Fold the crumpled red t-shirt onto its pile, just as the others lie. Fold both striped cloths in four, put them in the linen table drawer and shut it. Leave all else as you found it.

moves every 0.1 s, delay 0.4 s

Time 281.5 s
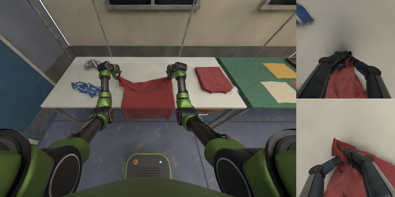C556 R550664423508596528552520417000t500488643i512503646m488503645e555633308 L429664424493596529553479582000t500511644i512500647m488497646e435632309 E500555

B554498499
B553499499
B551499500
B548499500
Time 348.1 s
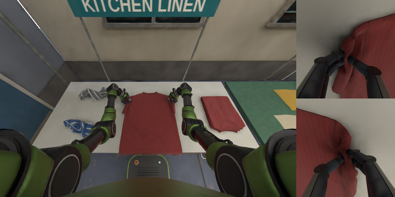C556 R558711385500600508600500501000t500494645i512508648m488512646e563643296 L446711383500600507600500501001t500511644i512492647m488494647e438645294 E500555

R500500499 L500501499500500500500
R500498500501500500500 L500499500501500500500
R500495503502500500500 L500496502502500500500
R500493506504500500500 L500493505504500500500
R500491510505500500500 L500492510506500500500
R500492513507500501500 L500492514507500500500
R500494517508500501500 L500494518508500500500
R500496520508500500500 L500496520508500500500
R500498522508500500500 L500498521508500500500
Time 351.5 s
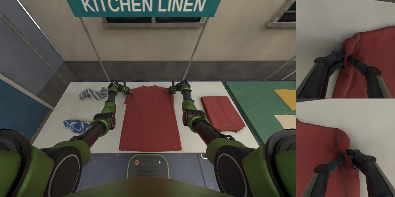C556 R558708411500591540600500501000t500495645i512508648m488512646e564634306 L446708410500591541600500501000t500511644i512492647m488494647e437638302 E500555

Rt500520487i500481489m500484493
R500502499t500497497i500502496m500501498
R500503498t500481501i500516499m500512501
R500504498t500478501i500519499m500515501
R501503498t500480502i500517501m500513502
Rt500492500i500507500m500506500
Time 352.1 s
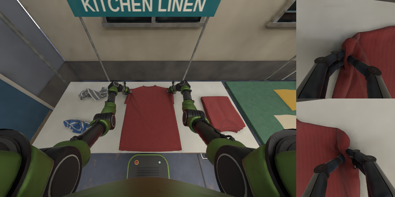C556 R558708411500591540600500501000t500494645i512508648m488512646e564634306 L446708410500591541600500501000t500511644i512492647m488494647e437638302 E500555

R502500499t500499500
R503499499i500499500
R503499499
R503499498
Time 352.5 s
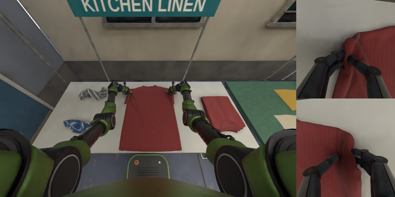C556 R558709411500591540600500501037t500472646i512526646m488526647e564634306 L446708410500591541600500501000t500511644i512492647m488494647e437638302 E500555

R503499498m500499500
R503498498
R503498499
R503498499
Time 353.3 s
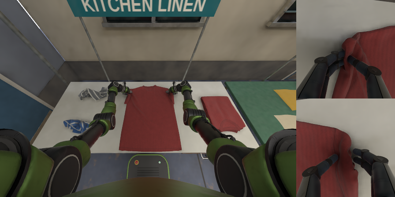C556 R560709411500591540600500501036t500473645i512526646m488526646e565634306 L446708410500591541600500501000t500511644i512492647m488494647e437638302 E500555

R506476493
R507470491
R508468490
R507466487
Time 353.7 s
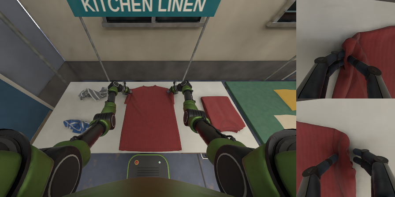C556 R561708411500591540600500501036t500473645i512526646m488526646e565634306 L446708410500591541600500501000t500511644i512492647m488494647e437638302 E500555

R504468483500499500500
R499470475499498500500
R494473466499497500500
R488476456499495500500
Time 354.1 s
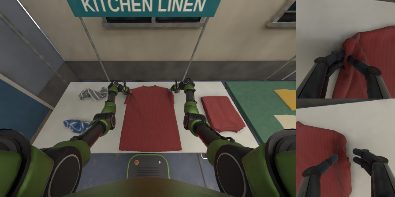C556 R563699409500591541600500501036t500473645i512526646m488526646e565638301 L446708410500591541600500501000t500511644i512492647m488494647e437638302 E500555

R484480447499494500500
R480482442498493500500
R479483439498493500500
R478483438497493500500
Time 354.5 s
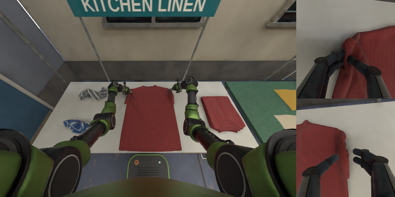C556 R563689401499592540600500503036t500473645i512526646m488526646e565643295 L446708410500591541600500501000t500511644i512492647m488494647e437638302 E500555

R478483438497493500500
R478483438497493500500
R478483438498493500500
R478484438498493500500
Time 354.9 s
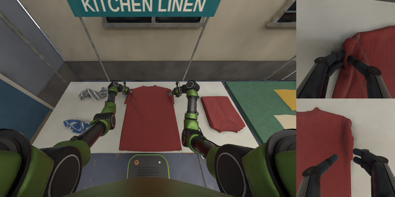C556 R557684383496592539599500510036t500473645i512526646m488526646e562651282 L446708410500591541600500501000t500511644i512492647m488494647e437638303 E500555

R478484439498493500500
R479485443498493500500
R482486450498494500500
R486490461498495500500
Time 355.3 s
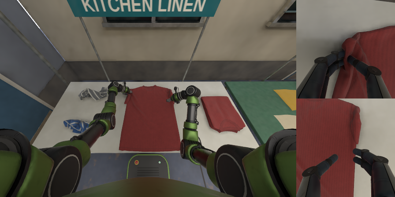C556 R550678364494593536599500517036t500473645i512526646m488526646e559656268 L446708410500591541600500501000t500511644i512492647m488494647e437638303 E500555

R490492472
R494496483
R497498491499499500500
R499499496
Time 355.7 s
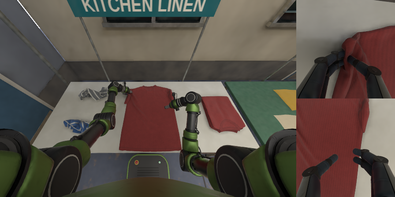C556 R544674347492593535597500524036t500473645i512526646m488526646e556659255 L446708410500591541600500501000t500511644i512492647m488494647e437638303 E500555

hold
hold
hold
L499499499
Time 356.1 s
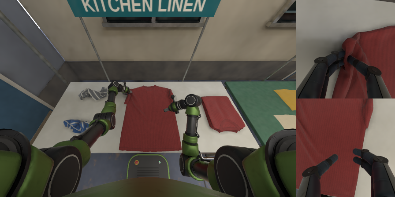C556 R542673341491594533597500526036t500473645i512526646m488526646e555659251 L446708410500591541600500501000t500511644i512492647m488494647e437638303 E500555

B500501499
L497499499500499500500 B500501498
L496499498 B499502496
L495499498 B499502495
L494499497500499500500 B499503494
L492499497500498500500 B499503493
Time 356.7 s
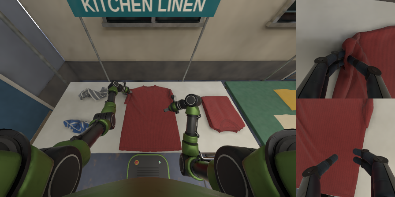C556 R542672341491594533596500526036t500473645i512526646m488526646e555659251 L445708410500591541600500501000t500511644i512493647m488494647e437638303 E500555

L491499497 B498504492
L490499497500497500500 B498504490
L489498496500497500500 B498505489
L488498496500497500500 B498506488
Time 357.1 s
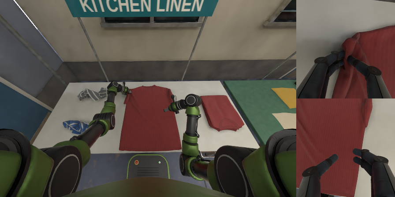C556 R542672341491594533596500526036t500473645i512526646m488526646e555659251 L444708410499591541600500502000t500511644i512493647m488494647e437638303 E500555

L486499496500497500500 B497506488
L485500495500496500500 B497506486
L484499494500496500500 B497507485
L484499494501496500500 B497508484
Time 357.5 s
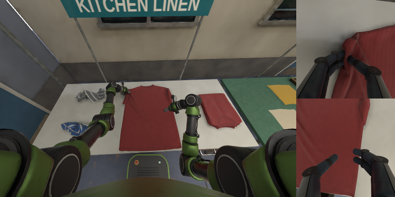C556 R542672341491594533596500526036t500473645i512526646m488526646e555659251 L440708409498591540600500505000t500511644i512493647m488494647e436639302 E500555

L482499493501496500500 B497508483
L481499493500495500500 B497508482
L480499493500495500500 B496509482
L480499492500495500500 B496509481
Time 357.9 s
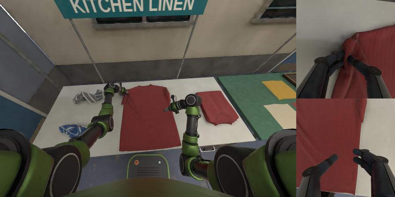C556 R542672341491594533596500526036t500473645i512526646m488526646e555659251 L436708408497592540600500509000t500511644i512493647m488494647e434640300 E500555

L478499490500495500500 B496509480
L477499490500494501500 B496510479
L477499490500494501500 B496510478
L477499490500494500500 B496510477
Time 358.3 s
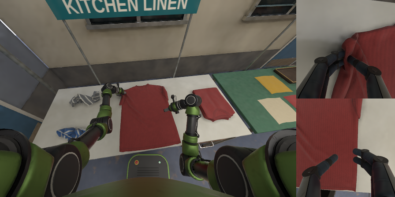C556 R542672341491594533596500526036t500473645i512526646m488526646e556659251 L430708406495591540599500514000t500511644i512493647m488494647e433641297 E500555

L477499489500494500500 B496511477
L477499488500494500500 B496512477
L476499487500493500500 B495511477
L475500486500493500500 B495511476
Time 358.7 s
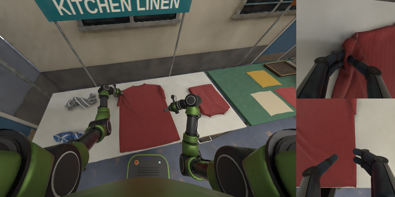C556 R542672341491594533596500526036t500473645i512526646m488526646e556659252 L423708403492591540598500520000t500511644i512493647m488494647e431643294 E500555

L476499486500493500500 B495511475
L475499486501493500500 B496512475
L475499485500493500500 B496512475
L475500484500493500500 B495512475
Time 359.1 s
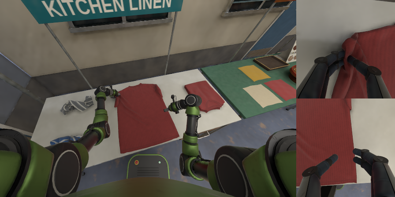C556 R542672341491594533596500526036t500473645i512526646m488526646e556659252 L415708399489592539596500527000t500511644i512493647m488494647e430645291 E500555

L475499484500494501500 B495512475
L476499483500494501500 B495512475
L476499482500493501500 B495512474
L477499482500493500500 B495512474
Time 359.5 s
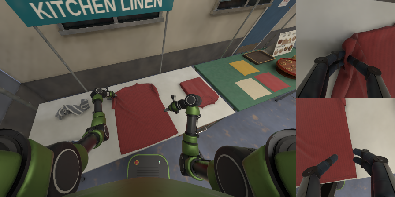C556 R542672341491594533596500526036t500473645i512526646m488526646e556659252 L407708395487592538594500534000t500511644i512493647m488494647e428647287 E500555

L477499482500493500500 B496512475
L478499482500493500500 B496512475
L478499482500493500500 B495511475
L479499481500493500500 B495511476
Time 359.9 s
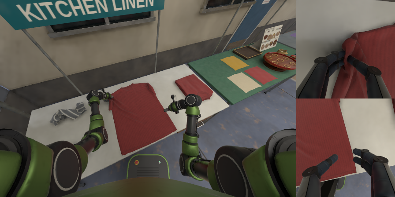C556 R542672341491594533596500526036t500473645i512526646m488526646e556659252 L399708390483591537591500540000t500511644i512493647m488494647e427649283 E500555

L479499480500493500500 B495511476
L480499480500494500500 B496512476
L480499482500494500500 B496511477
L481500482500494500500 B496511477
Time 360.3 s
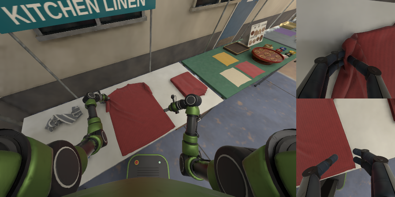C556 R542672341491594533596500526036t500473645i512526646m488526646e556659252 L392708385481591535588500547000t500511644i512493647m488494647e426650279 E500555

L482500481500494500500 B496510478
L483498481500494501500 B496510478
L484498481500494501500 B496510479
L485499482500494501500 B496510480
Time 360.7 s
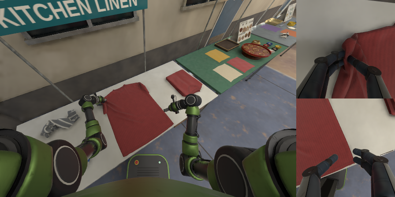C556 R542672341491594533596500526036t500473645i512526646m488526646e556659252 L385708379479592534585500553000t500511644i512493647m488494647e426652276 E500555

L485499482500495500500 B496509481
L486500483500495500500 B496508482
L487499484500495500500 B497508482
L489499484500495500500 B497508483
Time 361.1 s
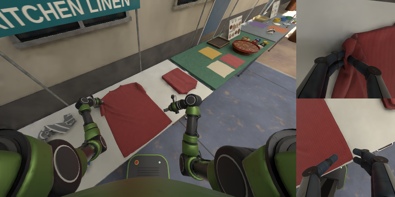C556 R542672341491594533596500526036t500473645i512526646m488526646e556659252 L380708373476591533581500559000t500511644i512493647m488494647e425653272 E500555

L489499485500496500500 B497507484
L489499485500496500500 B497507486
L490499486500496500500 B497507487
L491499487500496500500 B497506487
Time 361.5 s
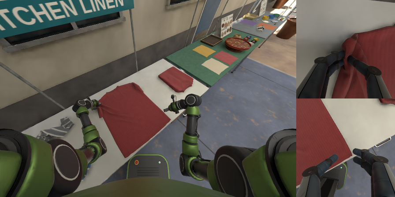C556 R542672342491594533596500526036t500473645i512526646m488526646e556659252 L375708368474591531578500563000t500511644i512493647m488494647e426654269 E500555

L492499488 B498505488
L494499489500497501500 B498505489
L495499491 B498504491
L495499492500498500500 B499504492
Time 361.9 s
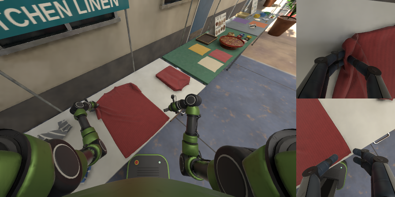C556 R542672342491594533596500526036t500473645i512526646m488526646e556659252 L372708364473592530575500567000t500511644i512493647m488494647e426655267 E500555

L495499492501498500500 B499503493
L496499493 B499503494
L497499494500498500500 B499502496
B499502497
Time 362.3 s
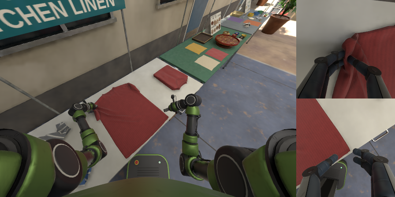C556 R542672342491594533596500526036t500473645i512526646m488526646e556659252 L369708361472591529573501569000t500511644i512493647m488494647e427655265 E500555

L499499497 B499501498
hold
hold
hold
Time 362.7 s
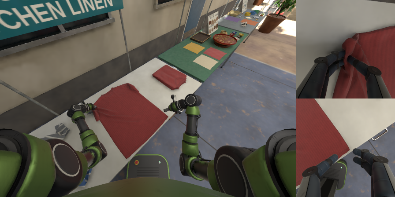C556 R542672342491594533596500526036t500473645i512526646m488526646e556659252 L368708359472591529571500570000t500511644i512493647m488494647e427656264 E500555

R497501496
R491502492499499500500
R482504484498498499500
R473506477497497499500
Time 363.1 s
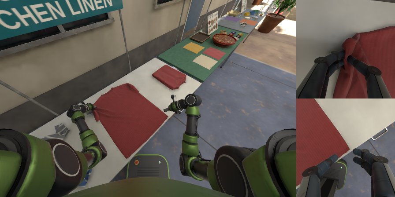C556 R542672342491594533596500526036t500473645i512526646m488526646e556659251 L368708358471592528571500571000t500511644i512493647m488494647e427656264 E500555

R464508470496496499500
R458510466495496499500
R454511463495496498500
R453512461494496498500
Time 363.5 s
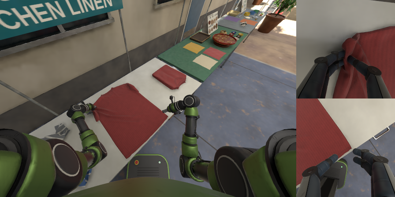C556 R539673339491594532596500527036t500473645i512526646m488526646e555659250 L368708358471592528571500571000t500511644i512493647m488494647e427656264 E500555

R452512460494495498500
R452511460494495499500
R452511460495495499500
R452512461495495499500
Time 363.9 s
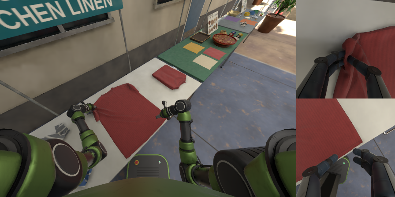C556 R525677329492596526595499531036t500473645i512526646m488526646e555660243 L368708358471592528571500571000t500511644i512493647m488494647e427656264 E500555

R452512461494495499500
R452512461494495499500
R452513460494495499500
R452514460495496499500
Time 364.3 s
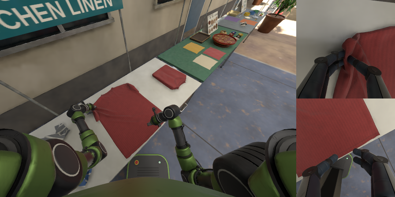C556 R510680316494598520593499536036t500473645i512526646m488526646e557659237 L368708358471592528571500571000t500511644i512493647m488494647e427656264 E500555

R452515460496496499500
R453516461496496499500
R453517461496496499500
R453517461496497499500
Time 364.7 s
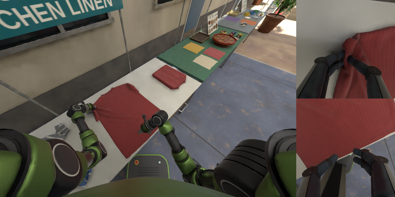C556 R495685304495599514591499541036t500473645i512526646m488526646e559659237 L368708358471592528571500571000t500511644i512493647m488494647e427656264 E500555

R453518461496497499500
R453517462496497499500
R457516464496497500500
R462514468496497500500
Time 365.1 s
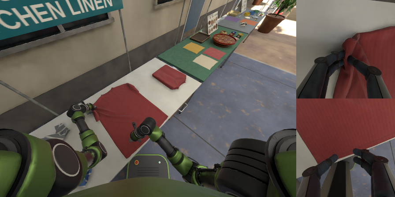C556 R479690292497599509589499545036t500473645i512526646m488526646e559659239 L368708358471592528571500571000t500511644i512493647m488494647e427656264 E500555

R470511475
R479507482498498500500
R488504489
hold
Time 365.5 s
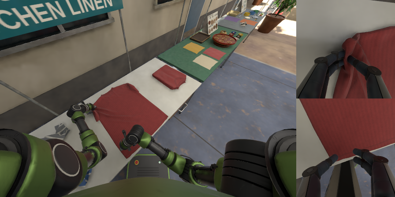C556 R465695280498600505588499548036t500473645i512526646m488526646e555660243 L368708358471592528571500571000t500511644i512493647m488494647e427656264 E500555

hold
hold
hold
hold
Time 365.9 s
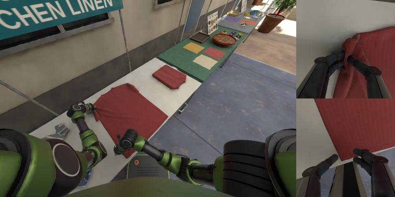C556 R458698275499600503587499549036t500473645i512526646m488526646e551660245 L368708358471592528571500571000t500511644i512493647m488494647e427656264 E500555

hold
R501500500
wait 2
R502503500500499500500
R502507500500497500500
R503513501500495500500
R503518501500493500500
R503521501500492500500
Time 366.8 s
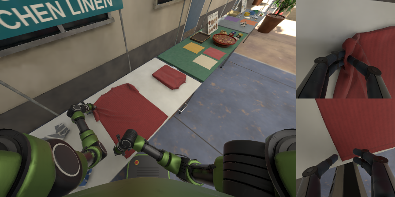C556 R458698275498600503587500550036t500473645i512526646m488526646e551659245 L368708358471592528571500571000t500511644i512493647m488494647e427656264 E500555

R503523501500492500500
R502521501
R501517500
R501514500500498501500
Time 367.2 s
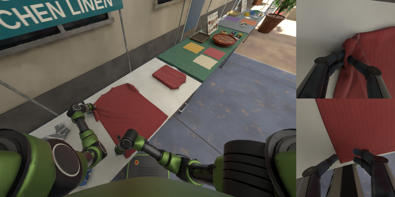C556 R459702275498600503584500554036t500473645i512526646m488526646e551659245 L368708358471592528571500571000t500511644i512493647m488494647e427656264 E500555

R501511499
R501508499
R501505499
hold
